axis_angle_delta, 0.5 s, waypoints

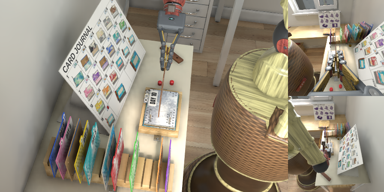R 382 92 961, -26 83 -50, 95 30 -1, 2. Camera 99 953 1876, 24 -59 -77, -90 -43 5

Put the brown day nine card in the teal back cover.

position: 0.0 -1.3 -3.1; rotation: -0.87 -0.31 0.39 0.5; gripper: 1.7
